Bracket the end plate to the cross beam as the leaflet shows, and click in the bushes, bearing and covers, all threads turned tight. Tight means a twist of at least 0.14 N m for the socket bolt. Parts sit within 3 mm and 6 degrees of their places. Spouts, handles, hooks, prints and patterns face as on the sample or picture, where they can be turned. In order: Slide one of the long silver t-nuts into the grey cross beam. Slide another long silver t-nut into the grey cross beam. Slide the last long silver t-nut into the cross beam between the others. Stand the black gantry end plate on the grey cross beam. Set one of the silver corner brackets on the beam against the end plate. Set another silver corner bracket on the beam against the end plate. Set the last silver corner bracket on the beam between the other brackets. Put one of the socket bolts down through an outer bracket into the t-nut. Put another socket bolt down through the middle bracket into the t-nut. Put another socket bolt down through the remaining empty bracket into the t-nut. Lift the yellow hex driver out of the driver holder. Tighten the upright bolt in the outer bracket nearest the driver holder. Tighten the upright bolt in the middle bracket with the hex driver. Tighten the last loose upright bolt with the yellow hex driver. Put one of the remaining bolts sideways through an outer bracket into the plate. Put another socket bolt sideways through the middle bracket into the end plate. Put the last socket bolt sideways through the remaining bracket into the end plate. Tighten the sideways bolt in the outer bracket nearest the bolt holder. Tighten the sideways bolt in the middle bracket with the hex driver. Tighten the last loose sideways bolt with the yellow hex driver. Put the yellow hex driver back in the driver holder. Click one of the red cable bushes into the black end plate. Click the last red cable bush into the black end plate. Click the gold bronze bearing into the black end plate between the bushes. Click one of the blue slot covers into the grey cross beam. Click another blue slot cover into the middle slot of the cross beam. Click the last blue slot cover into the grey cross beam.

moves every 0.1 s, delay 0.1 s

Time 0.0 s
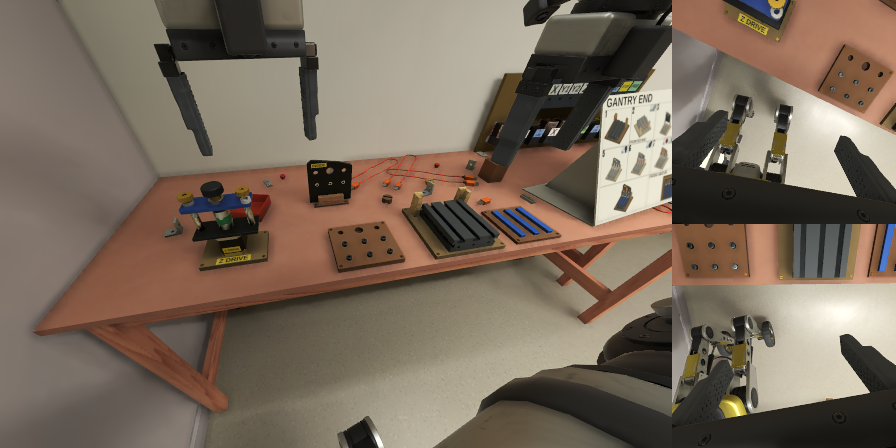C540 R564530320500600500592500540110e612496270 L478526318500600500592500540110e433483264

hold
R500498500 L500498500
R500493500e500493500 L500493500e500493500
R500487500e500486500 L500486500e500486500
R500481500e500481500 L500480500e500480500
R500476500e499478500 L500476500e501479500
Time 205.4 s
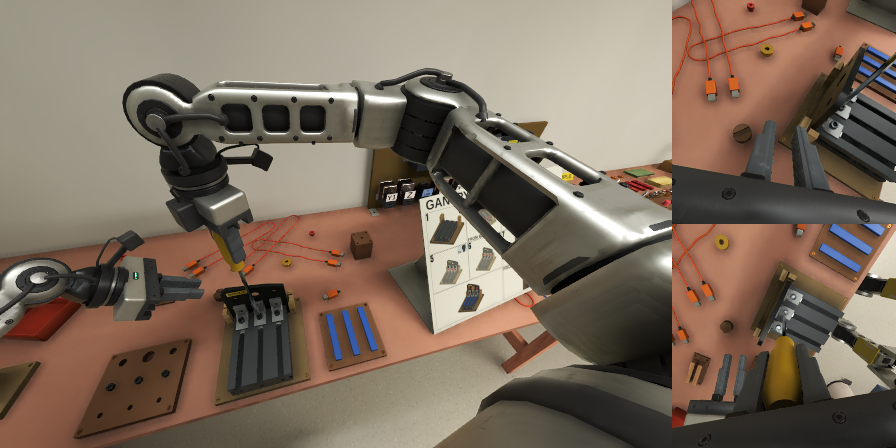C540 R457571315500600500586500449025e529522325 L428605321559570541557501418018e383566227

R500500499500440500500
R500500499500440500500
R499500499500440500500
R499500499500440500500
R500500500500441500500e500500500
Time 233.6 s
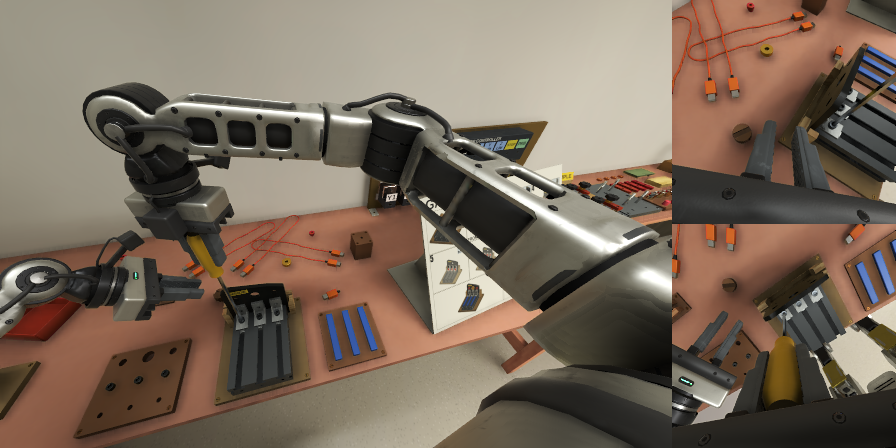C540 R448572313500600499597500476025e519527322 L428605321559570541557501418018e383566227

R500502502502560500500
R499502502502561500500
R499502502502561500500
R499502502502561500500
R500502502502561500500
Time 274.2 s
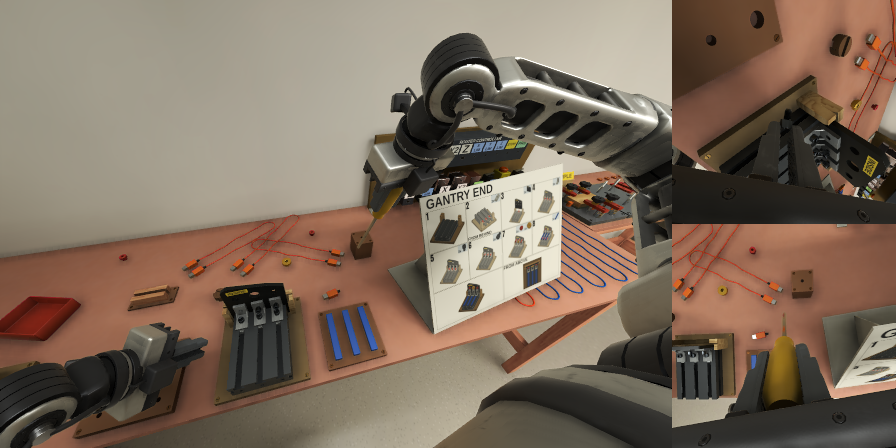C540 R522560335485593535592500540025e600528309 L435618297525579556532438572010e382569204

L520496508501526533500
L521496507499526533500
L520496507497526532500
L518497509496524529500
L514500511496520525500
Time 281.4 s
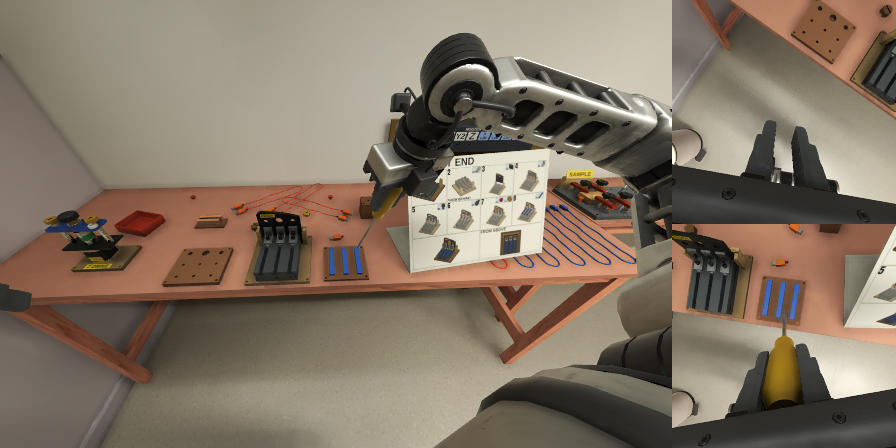C540 R522560335485593535592500540025e599528309 L407560285486592535592499540018e373540216

B449499524
L500500501 B457499520
B466499516
R500501501 B477499511
L500501502499500500500 B487500506
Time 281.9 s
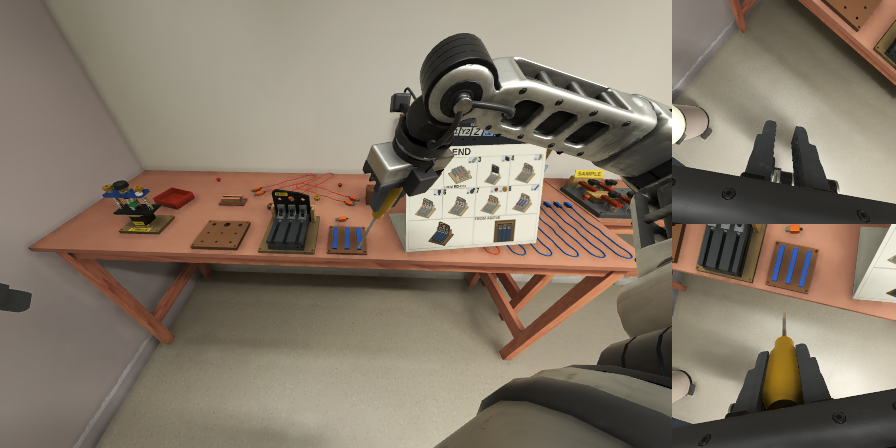C540 R521560335485593535592500540025e599528310 L407560285486592535592499540018e373540216

B496500505
B500500512
R500500501 L499500501 B501500527
B500500542
R499499499 L499500498 B500500555
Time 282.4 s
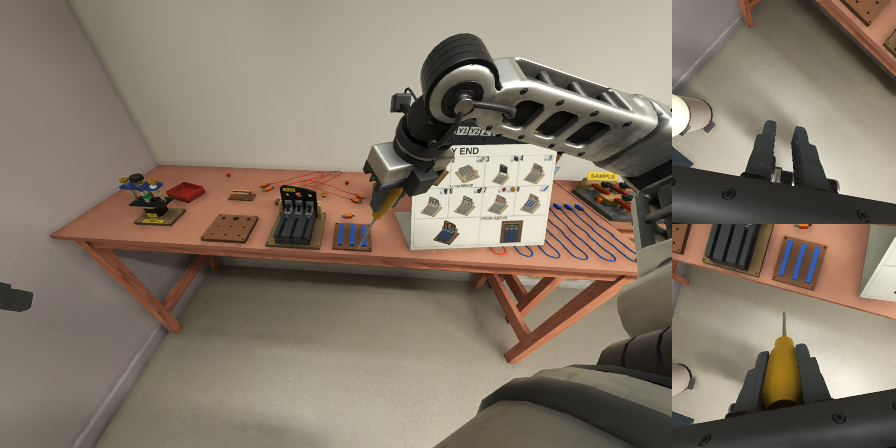C540 R522560335485593534592500540025e599527309 L407560285485593534592500540018e373540216

L499500499 B500500564
R499500500 B500500570
R499500500 L499500500500499500500 B499500573
B499500572
L500500499 B500500568
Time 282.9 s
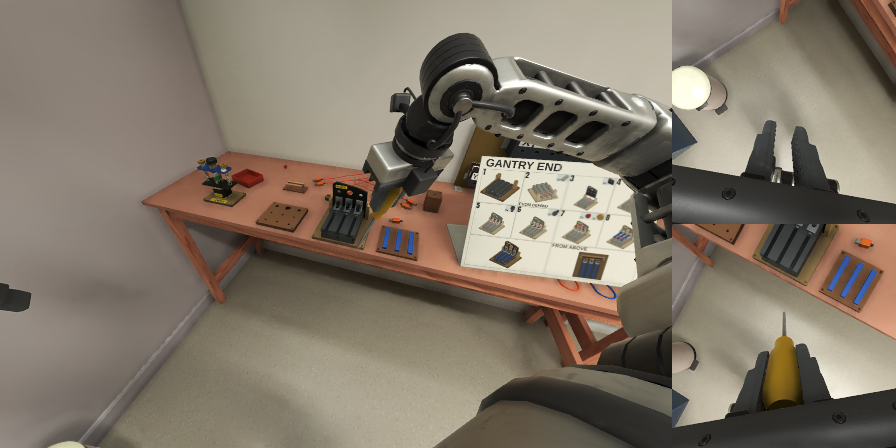C540 R521560335485593534592500540025e599527309 L407560285485593534592500540018e374540216

B500500560
B500500549
L501500500 B500500536
R501499500 L501500501 B500500521
hold
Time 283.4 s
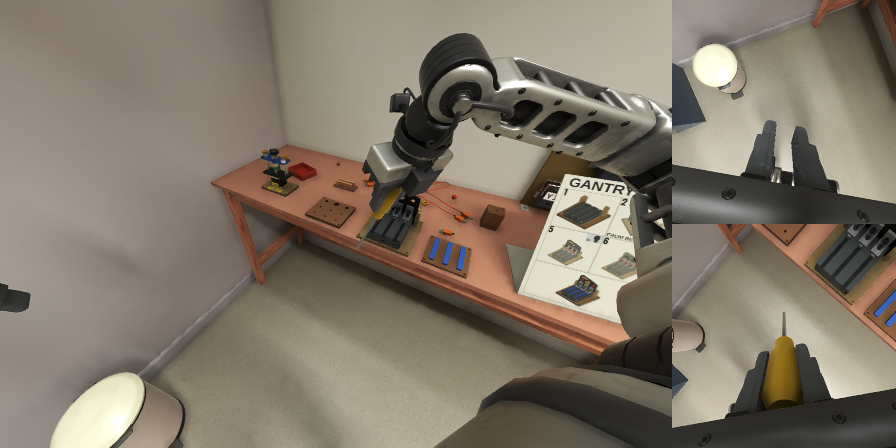C540 R521560335485593535592500540025e599527309 L407560285485593535592500540018e374540216

R502500500 L501500501500501500500
hold
hold
hold
R501502504498502503500
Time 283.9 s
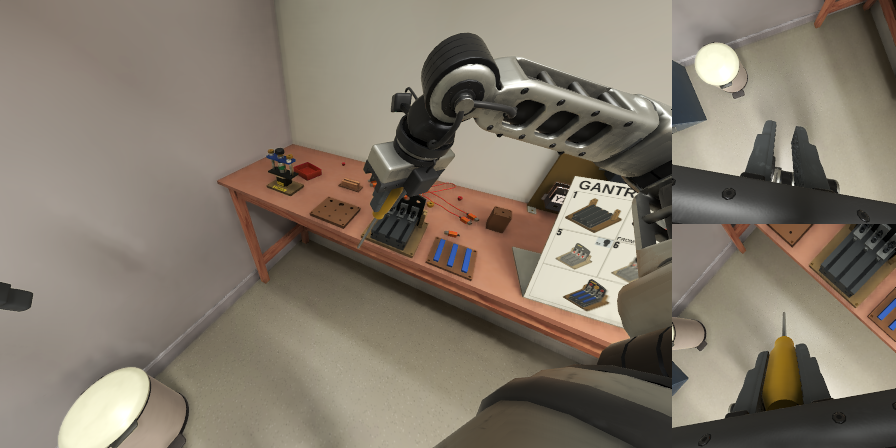C540 R522560335485593535592500540025e600528309 L407560285486593535592500539018e373540216

R502504510496506507500
R505509521494511514500
R508514530492516520500
R514520538491520525500
R519524543491523528500
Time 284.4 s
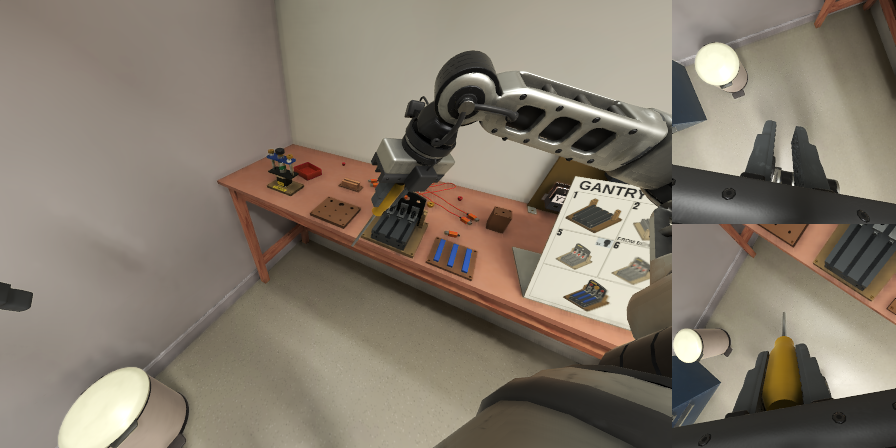C540 R524564343472591530595521525025e605531303 L407560285486593535592499539018e374540216

R523526543493524528500
R524526540496523526500
R523526536499522524500
R521526532500521523500
R516526528502520522500
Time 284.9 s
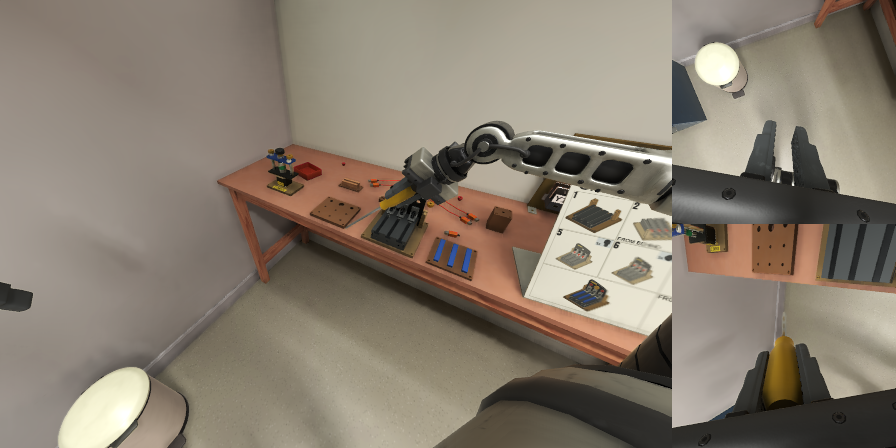C540 R535577364444574538575565484025e615534290 L407560285486593535592499539018e373540216

R511526524503519521500
R506526519504517519500
R501525516504516518500
R498521511503514514500
R497517507502511511500e494511507
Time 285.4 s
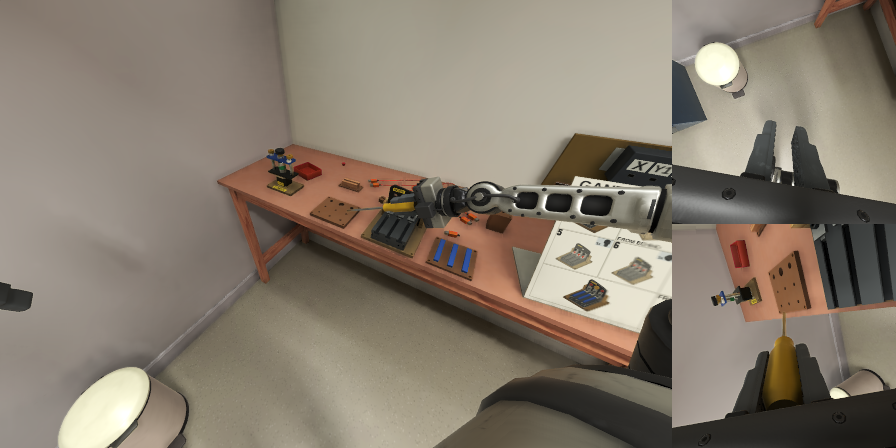C540 R540591376438548562537587469025e615536290 L407560285486593535592500539018e373540216

R496515506502510510500e495514505
R493517505503511512500e493519507
R489521504504513515500e489523511
R485523501504516517500
R483522499503518518500
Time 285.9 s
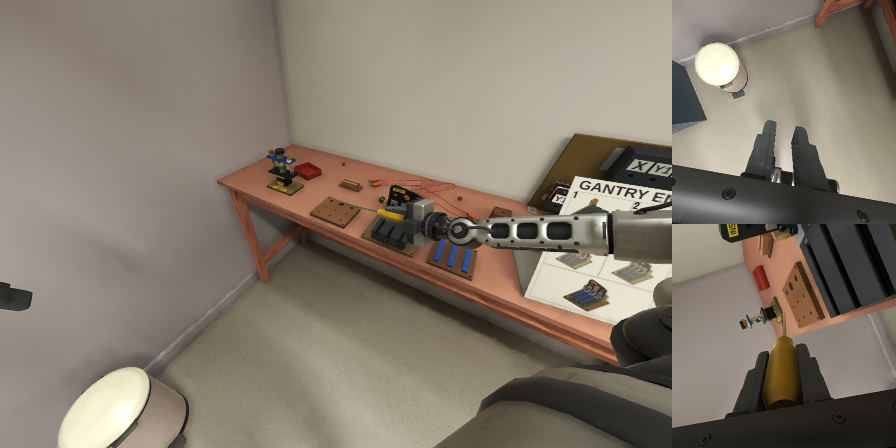C540 R537601380443531576509595469025e611545294 L407560285486593535592500539018e373540217

R482520497503519519500
R481517495504520520500
R481513494505522521500
R482509493505524522500
R484506490505526523500
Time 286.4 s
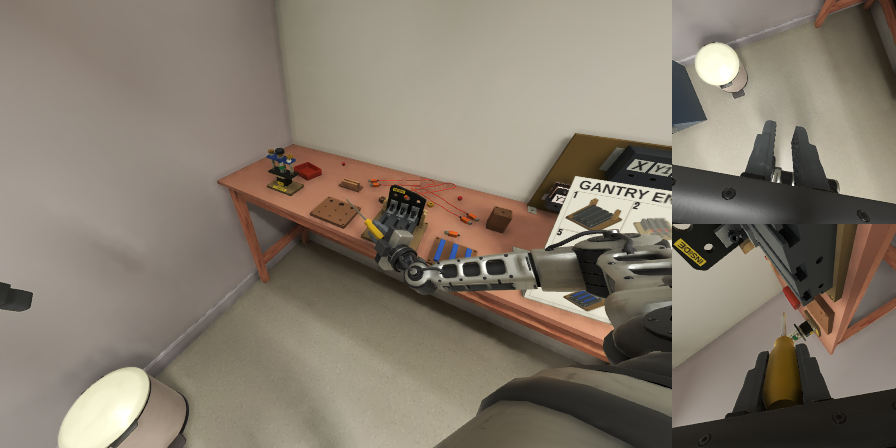C540 R527611378467508594465592480025e598565300 L407560285486593535592500539018e373540216

R487502488505529524500
R491500486505531524500
R494498483505532524500
R497499481505531521500
R499501482504528517500
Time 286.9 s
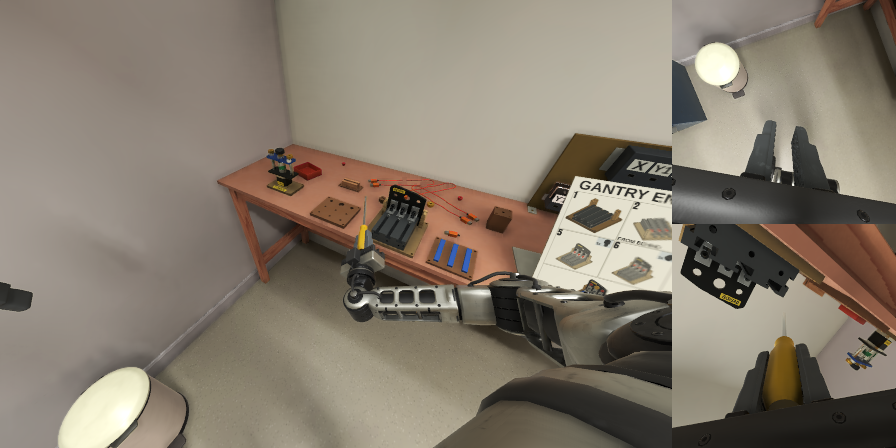C540 R521612371520496598428567518025e574587299 L407560285486593535592500539018e374540216

R501503487502522512500
R503506494501514508500
R506508502501508504500
R507509508
R507507511
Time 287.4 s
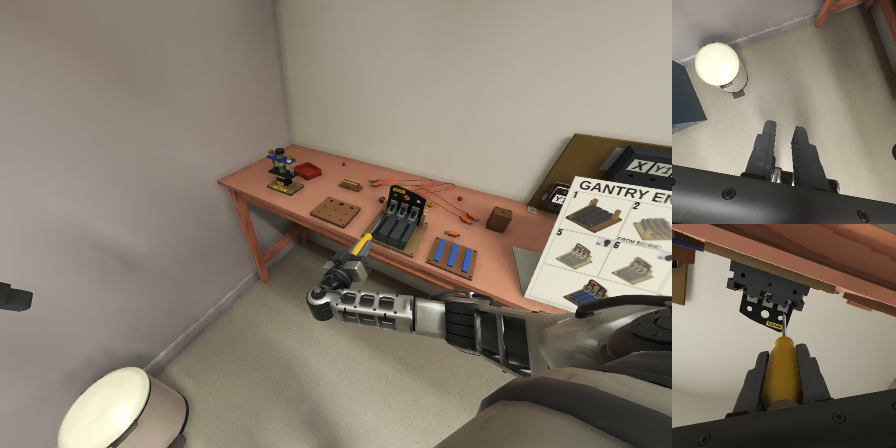C540 R522615366553499585427550546025e557594296 L407560285486593535592500539018e374540216

R506504510
R504502508
R503501505
hold
R501500501
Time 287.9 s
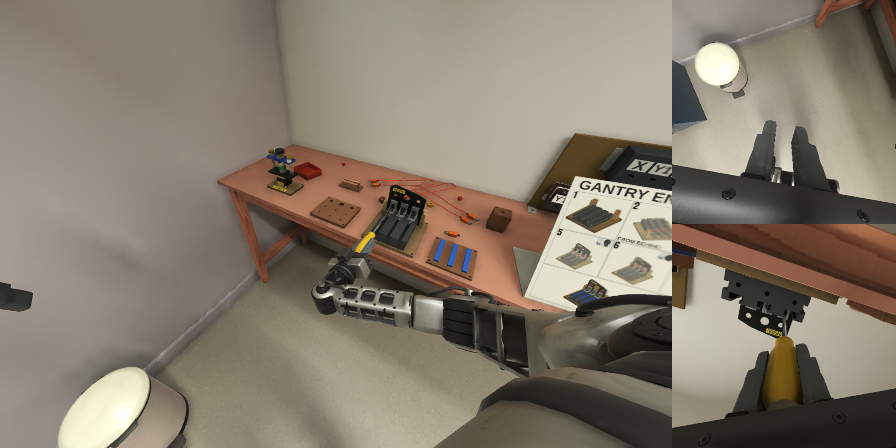C540 R524617370554499584427550547025e557594297 L407560285486593535592500539018e374540216

hold
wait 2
R500499501
R500499503
R501499504
R502500504
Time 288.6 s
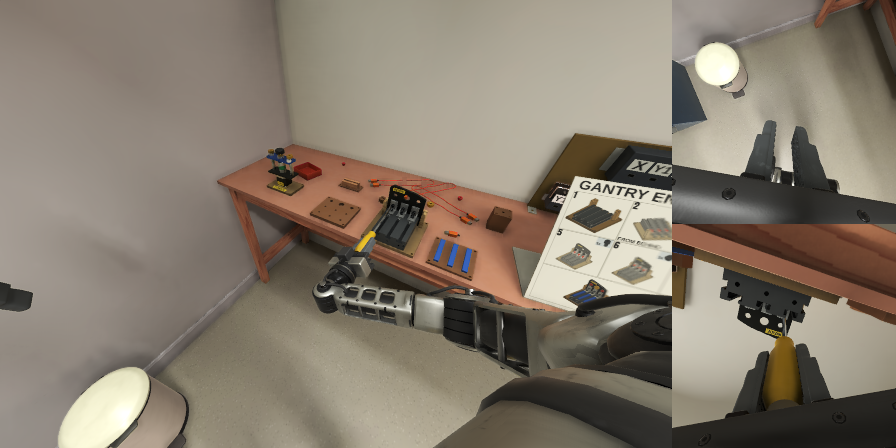C540 R525617371554499584427550547025e557593297 L407560285486593535592500539018e373540216

R503500505
R504500507501500502500
R503500505507500513500
R501500502515500524500
R501500502518500529500
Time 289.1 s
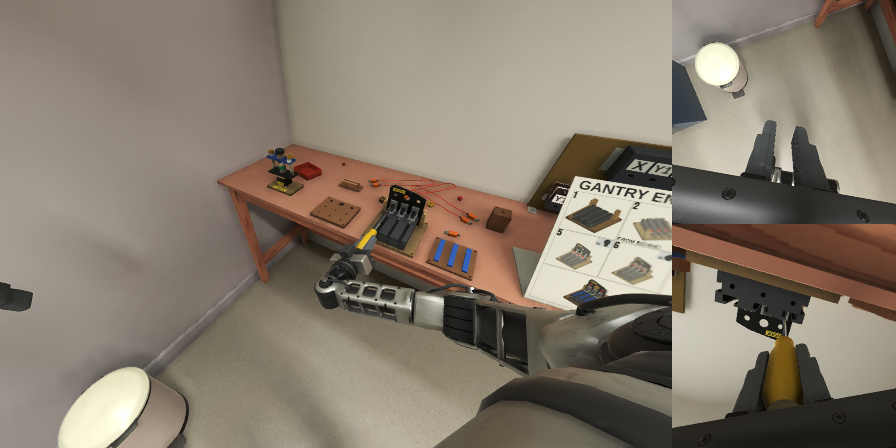C540 R526617374554500584424543549025e558593297 L407560285486593535592499539018e374540217

R501500502519500530500
R501500502519500531500
R501500502519500531500e500501497
R501500502519499530500
R501500502517500528500
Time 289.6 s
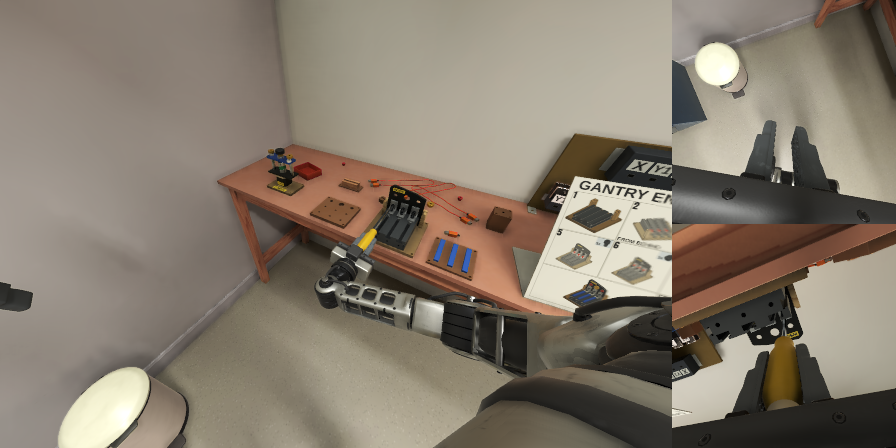C540 R526617374554500584417480553025e557595294 L407560285486593535592499539018e374540217

R501500502511500518500
hold
hold
hold
R501500502513500521500
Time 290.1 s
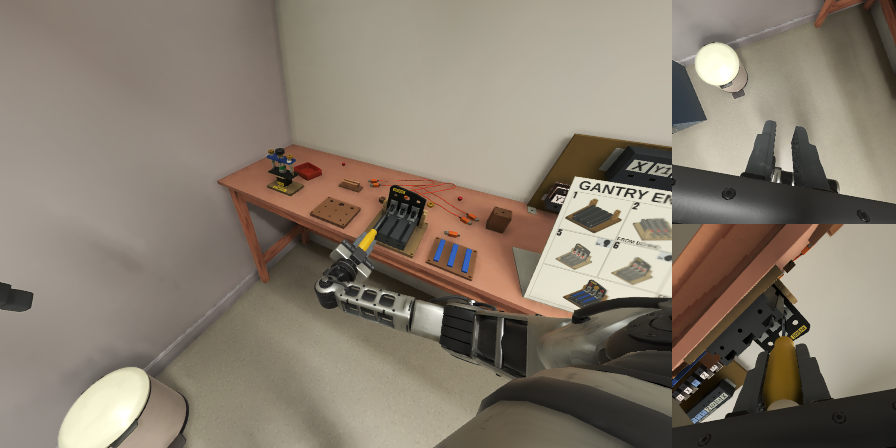C540 R526617374554500584427451547025e556596293 L407560285486593535592499539018e374540216

R500500502525499541500
R500499501530499549500
R500499501531499550500
R500500501531500550500
R500500501531500549500
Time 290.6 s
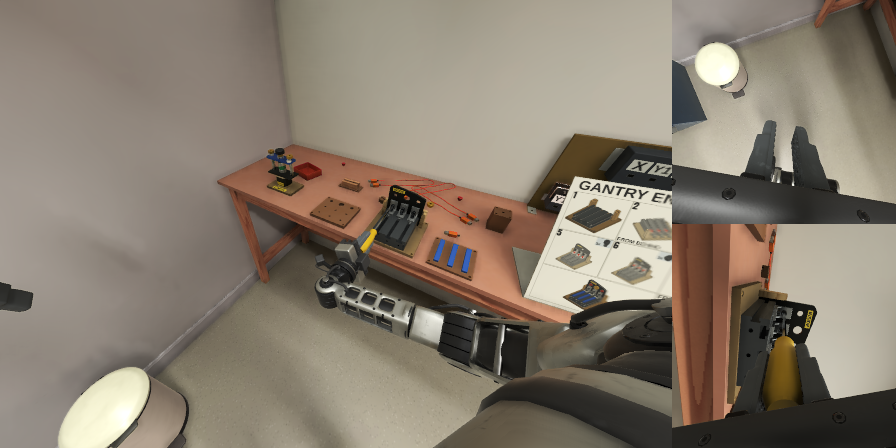C540 R526617374554500584476404515025e555598289 L407560285486593535592500539018e373540216

R500500501531499549500
R500499501531499549500e499503495
R500499501531499550500
R500499501531499550500
R501500501531499549500
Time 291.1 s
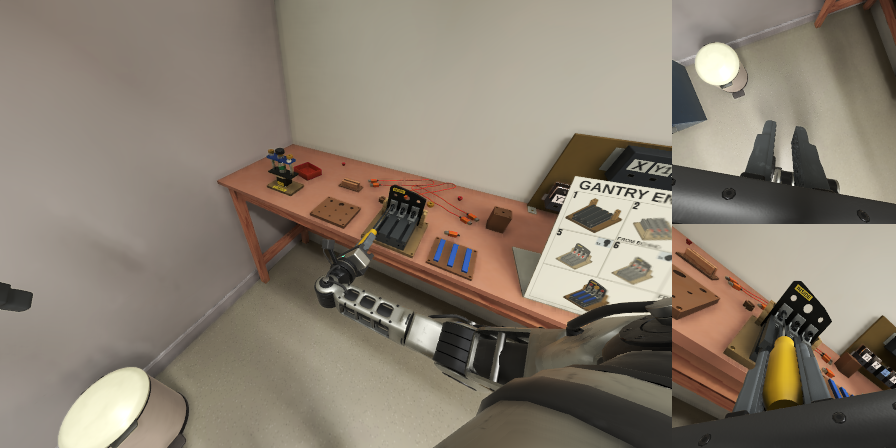C540 R526617374554499584560430461025e553600286 L407560285486593535592500539018e374540216

R501500501531499549500
R501500501531499549500
R500500501531499549500
R500500501531499549500
R500500500529499546500e499501497
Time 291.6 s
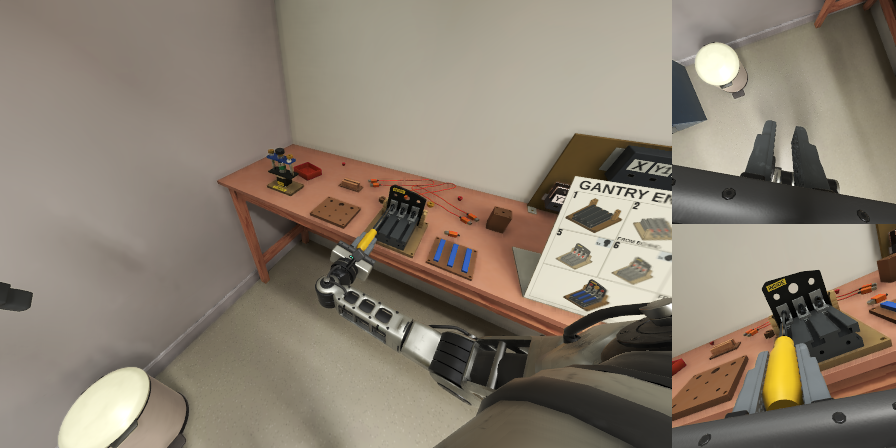C540 R526617374554499584581529448025e550602282 L407560285486593535592500539018e373540217

R499499499518499529500
R498500497507499511500
R497500495
R496500495498500496500
R497500497487500479500
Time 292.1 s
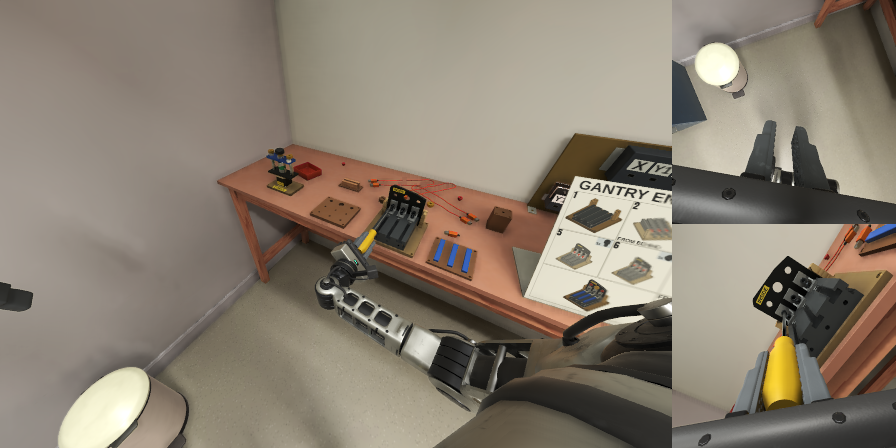C540 R525617373554499584558573464025e550603280 L407560285486593535592500539018e373540216

R499500499475500461500
R500499500470500451500
R500499501469501450500
R500500501468501449500e504496509
R500500500468501449500
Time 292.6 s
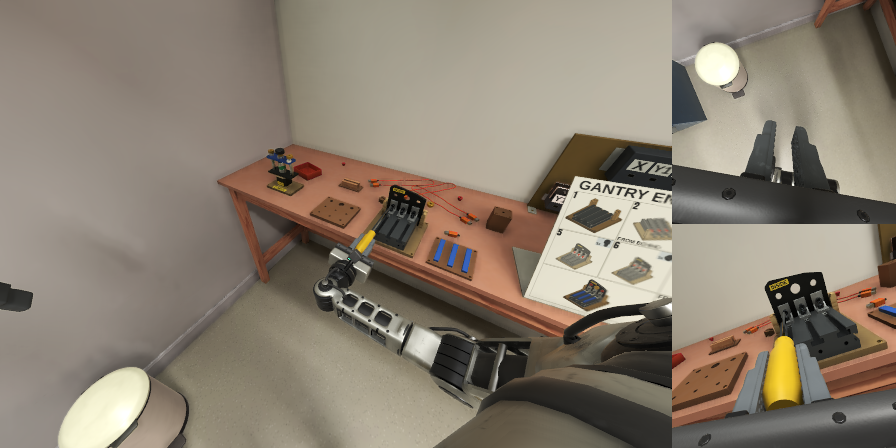C540 R525616372554499584584503446025e551602282 L407560285486593535592500539018e373540216

R500500500468500450500
R500501500468500450500
R500501500469500449500
R499500500469500449500
R500500500468500450500
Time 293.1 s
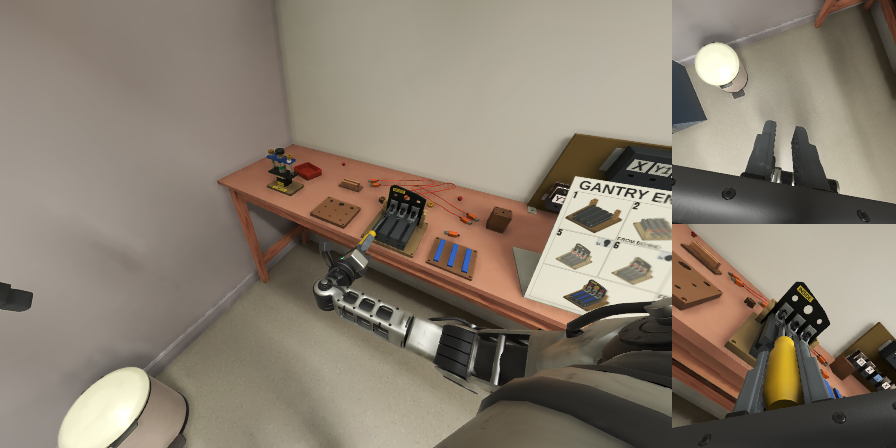C540 R524617372554499584540412474025e553600286 L407560285486593535592500539018e373540216

R500500500468500450500e505495510
R500501500469500449500
R501500501469500449500
R501500500468501449500
R500500500468501449500
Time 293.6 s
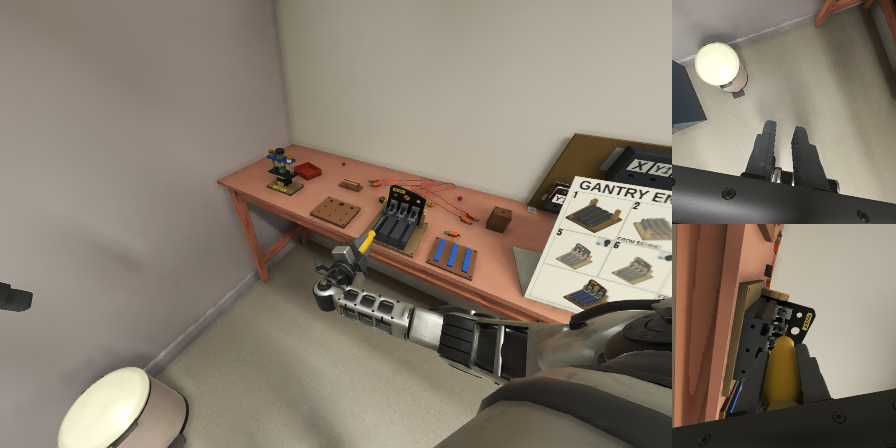C540 R525617372553500585452418530025e555598290 L407560285486593535592500539018e374540216

R500500500469500449500
R501500500469500450500
R501500500468500450500e504492512
R500500499468500449500
R500499500468500449500
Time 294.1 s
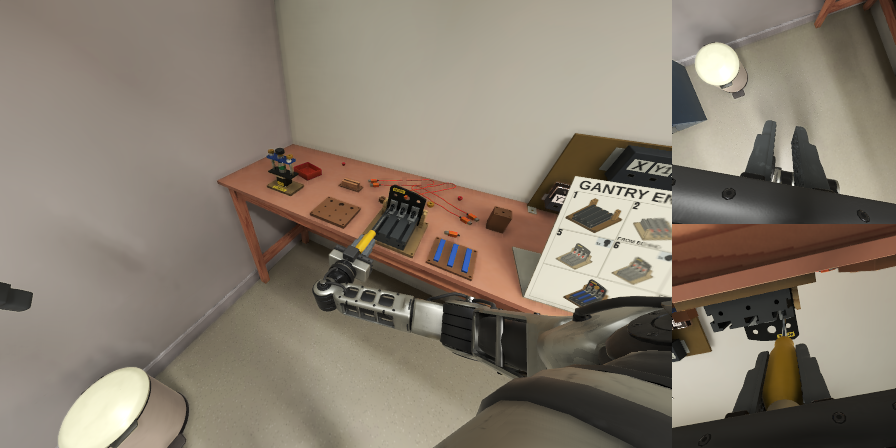C540 R525617372554500584416513553025e557595295 L407560285486593535592500539018e373540216

R500500500468500450500
R501499500469500450500
R500499500471500453500
R501500501481500470500
R502500503493500489500
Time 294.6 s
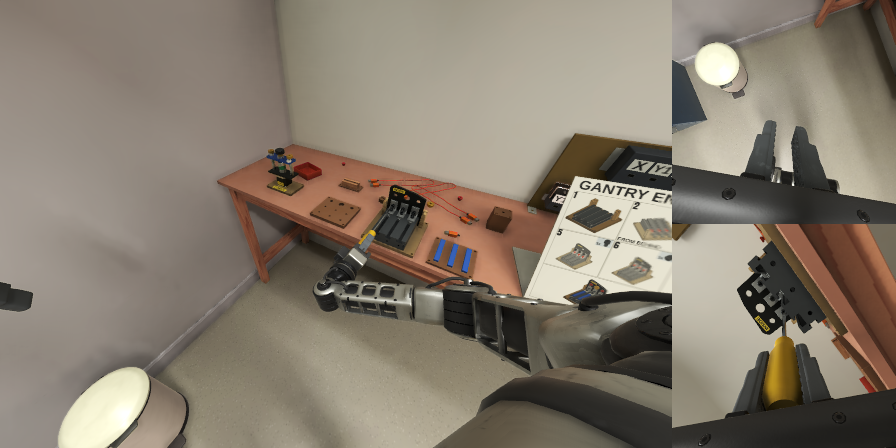C540 R525617372554500584471594519025e558591300 L407560285486593535592500539018e373540216

R503500505499500498500
R503500505
hold
hold
R500500501512500520500
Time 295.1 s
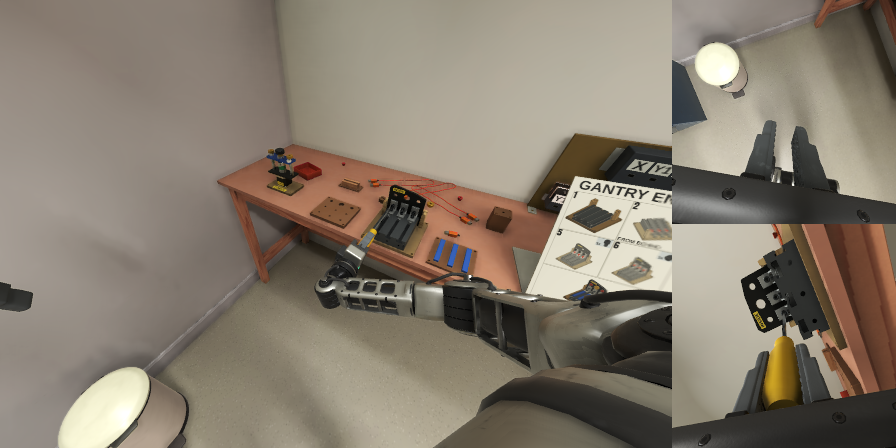C540 R526617374554500584481597513025e558590301 L407560285486593535592500539018e374540216

R500500501525500541500
R500501501531499549500
R500501501531499549500
R500500501531500550500
R500500501531500550500
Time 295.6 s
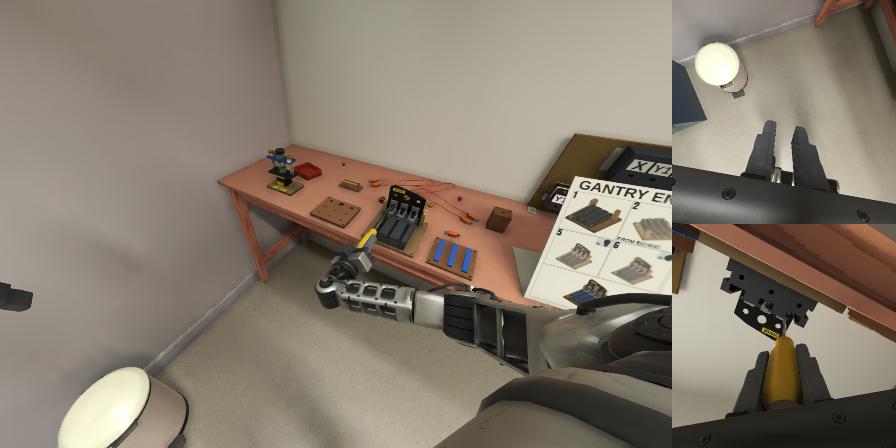C540 R526617374554499584429554546025e558593297 L407560285486593535592500539018e373540217

R500500501531499549500
R500500501531499549500
R499499501531500550500e498504494
R499500501531500550500
R500500501531499550500
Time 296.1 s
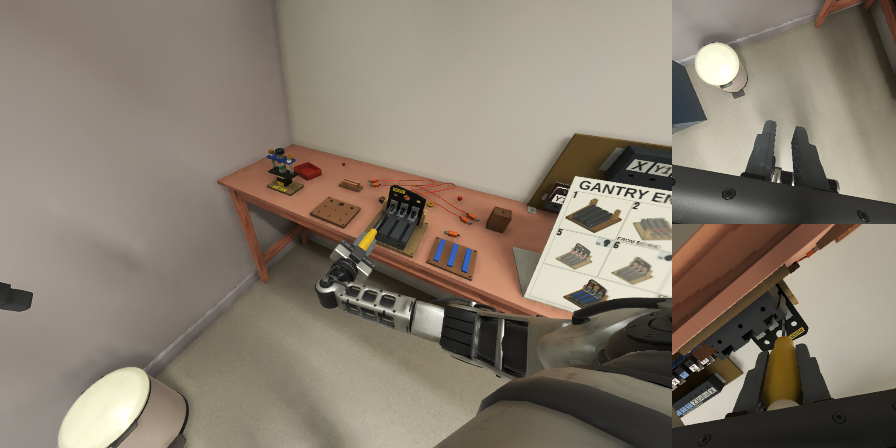C540 R526617374554500584427451547025e556596293 L407560285486593535592500539018e373540216

R500500501531499549500
R500499501531499550500
R500499501531499550500
R500499501531499550500
R500500501531499549500
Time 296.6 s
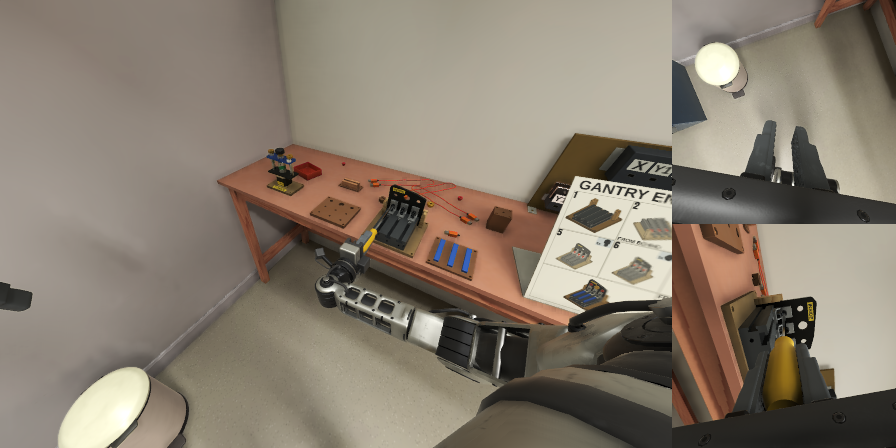C540 R526617374554500584502400498025e554599288 L407560285486593535592500539018e374540217

R500500501531499549500
R500500501531499549500e498502496
R500499501531499550500
R500499501531499550500
R501500501531499550500
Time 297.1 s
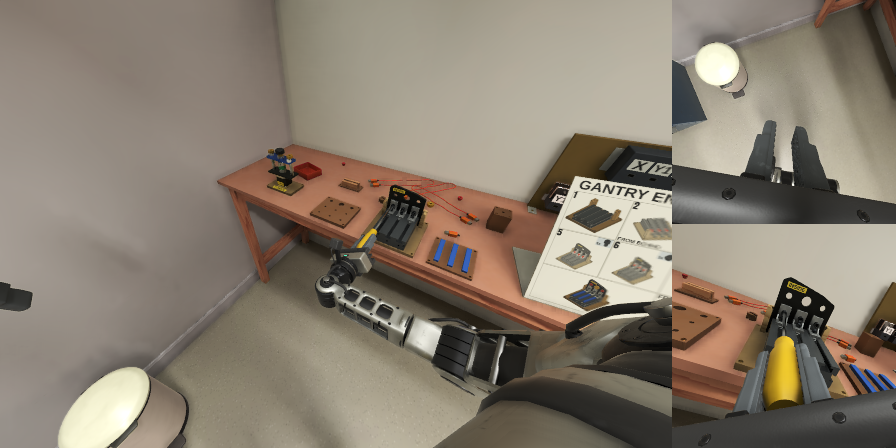C540 R526616374554499584575455452025e552601285 L407560285486593535592500539018e374540217

R501500501531499550500
R501500501531499549500
R500500500529499546500
R499500499519499529500
R498500497507500511500
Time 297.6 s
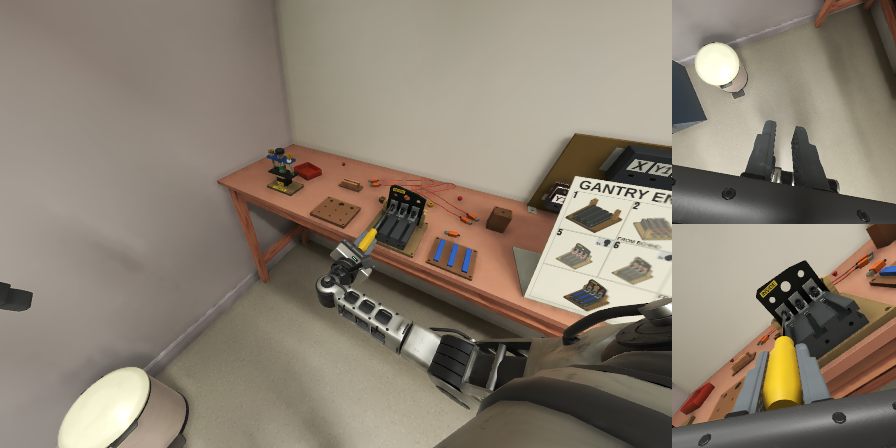C540 R526616374554500584570555455025e550603281 L407560285486593535592500539018e374540217

R496500495
R496500494498500496500
R498500497487500479500e503498504
R500500500475500461500
R500499501470500452500
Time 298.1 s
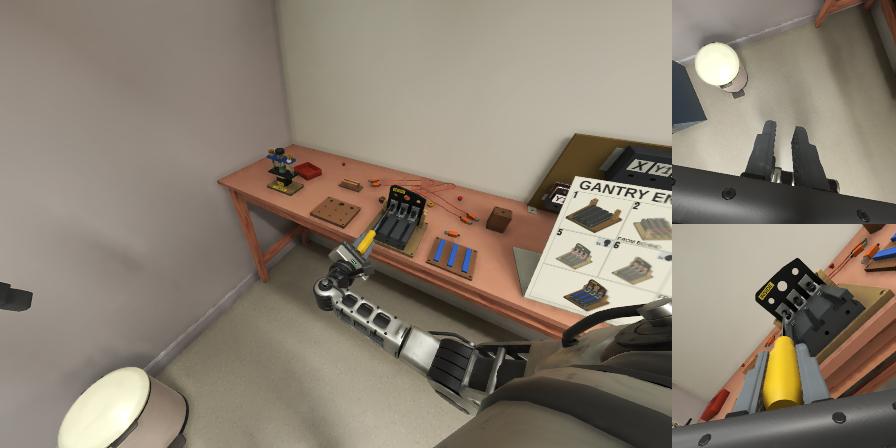C540 R525617372554499584572553455025e550603280 L407560285486593535592500539018e374540216

R499500500469500450500
R500500500468500449500
R500500501468501449500
R499500500469500449500
R500500500469500449500e505496509
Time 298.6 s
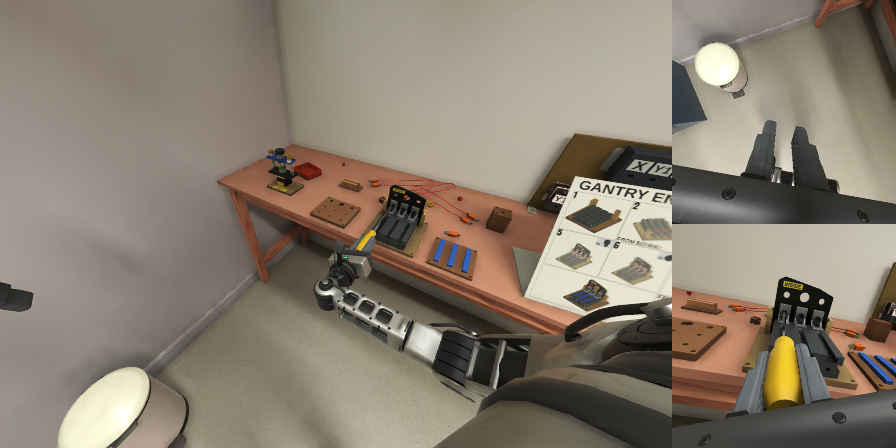C540 R525617372554500584573450453025e552601283 L407560285486593535592500539018e373540216

R500501500468501449500
R500501501468501450500
R500500500468500450500
R501500500468500449500
R500500500469500449500
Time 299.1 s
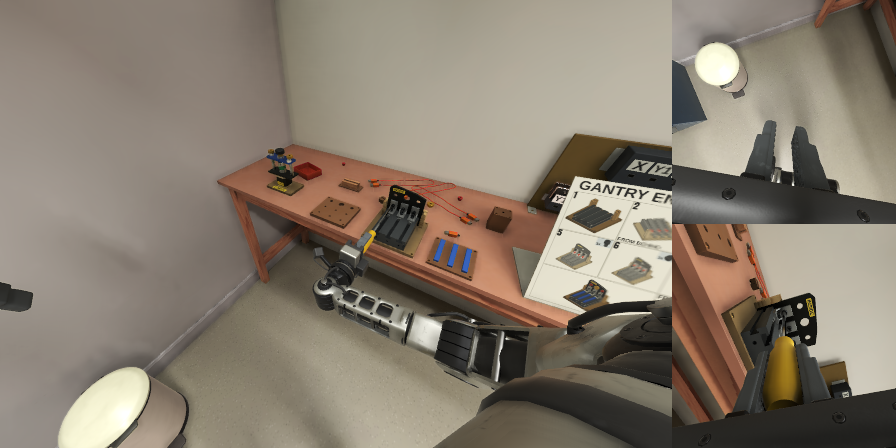C540 R525617372554500584496400503025e554599287 L407560285486593535592500539018e374540216

R500500500469500449500e504494511
R500500500468500449500
R501500500468501450500
R501500500469500450500
R501500500469500449500
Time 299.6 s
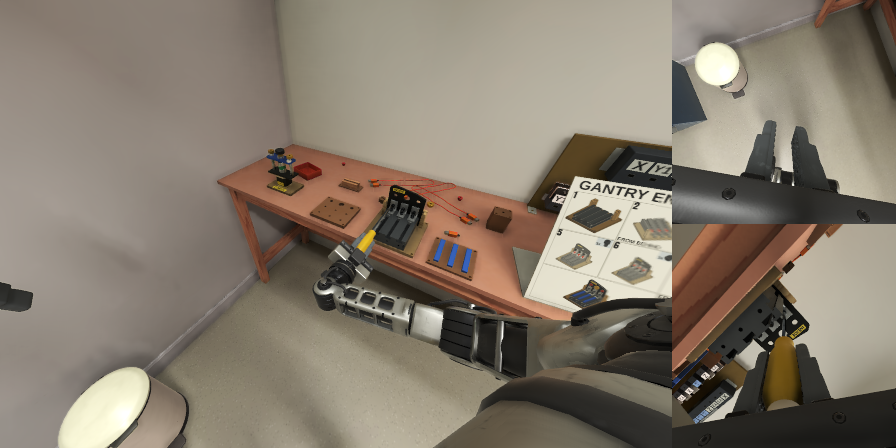C540 R525617372554500584423460549025e556597292 L407560285486593535592500539018e373540216

R500500499468500449500
R500500500468500450500
R500500500468500450500
R501500500469500449500
R501499500469500449500
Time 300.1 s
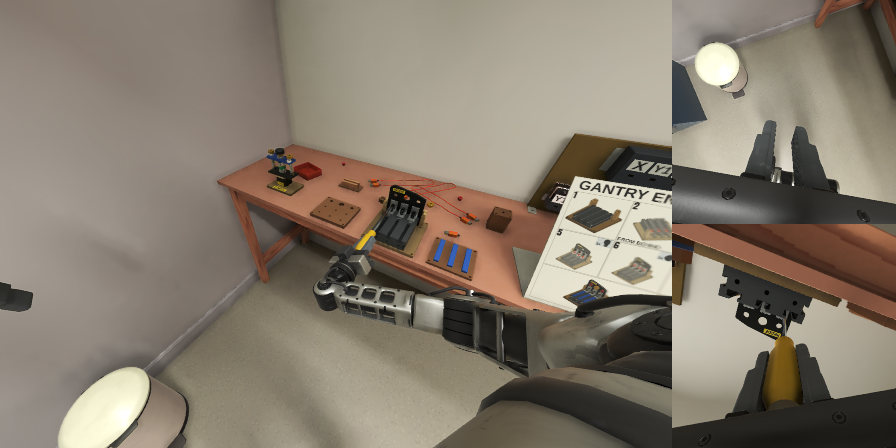C540 R525617372554500584435563542025e557593297 L407560285486593535592500539018e373540216

R501499500471501453500e501490513
R500500501481500470500
R502500503
R503500504
R503499505500500500500
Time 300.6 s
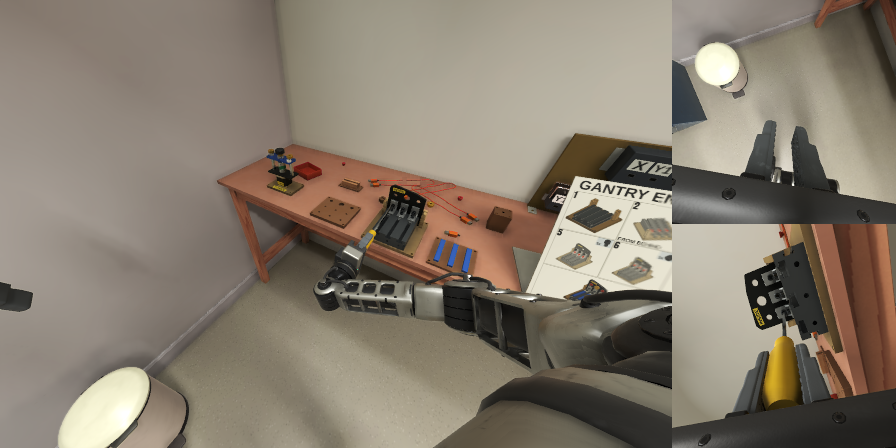C540 R526617373554499584489599507025e558590302 L407560285486593535592500539018e374540216

hold
R500500502
R500500501
hold
R500500501502500504500
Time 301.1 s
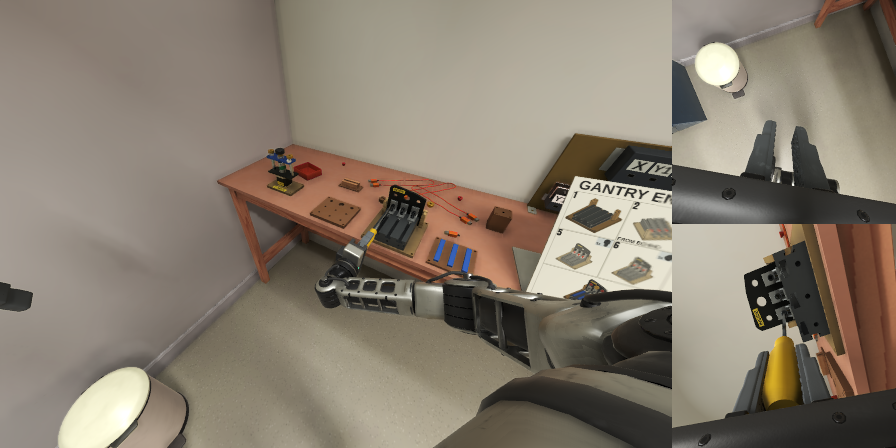C540 R526617374554500584490599507025e558589302 L407560285486593535592500539018e374540217

R500500501513500521500
R500501501525500539500
R501501501530499548500
R501500501531499550500
R500500501532500551500
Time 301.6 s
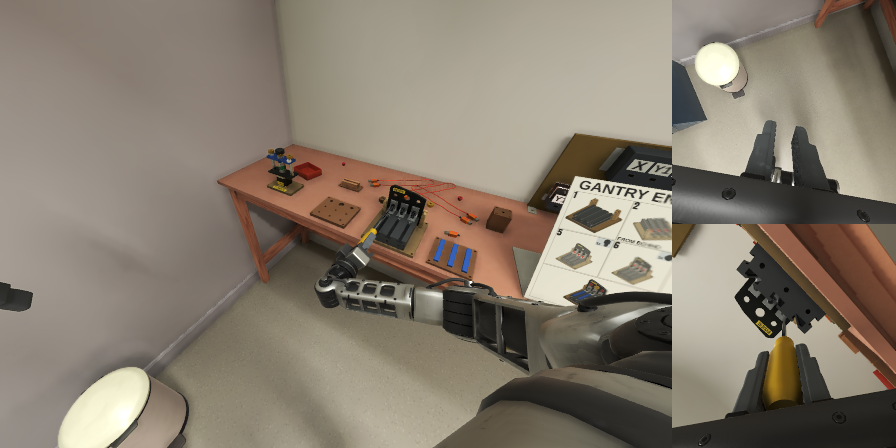C540 R526617374554499584447577535025e558592299 L407560285486593535592499539018e374540217

R499500501532500551500
R500500501532500551500
R500500501531499551500
R500500501531499550500
R500500501531500550500
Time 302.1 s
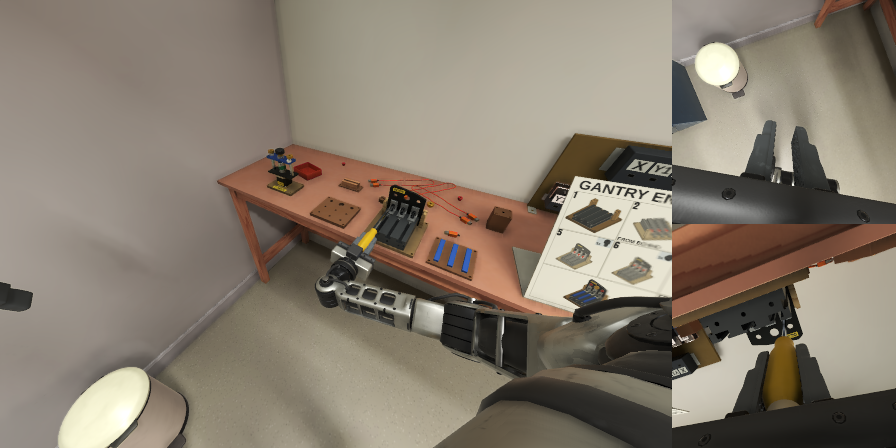C540 R526617374554500584418478552025e557596293 L407560285486593535592500539018e374540217

R499500502532500551500
R500500501532500551500
R500499501532499551500e499503495
R500499501532499551500
R500499501531499550500
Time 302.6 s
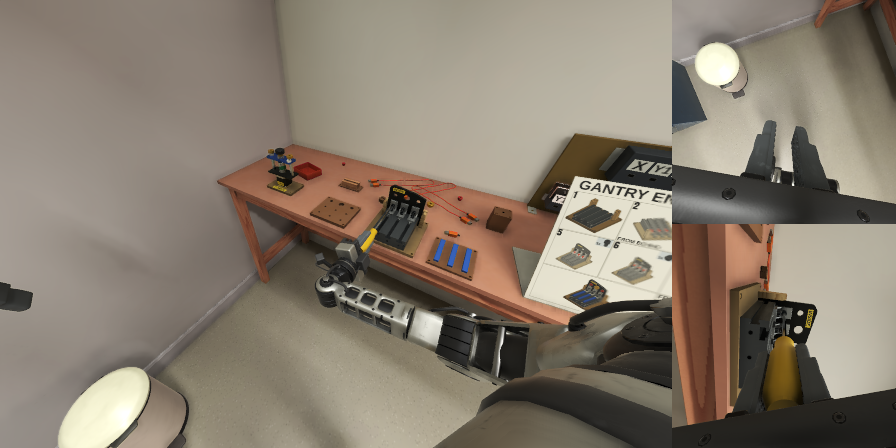C540 R526617374554500584479403513025e554599289 L407560285486593535592500539018e374540217

R500500501531499550500
R500500501532499551500
R501500501532499551500
R501499501532499551500
R500499501531500551500
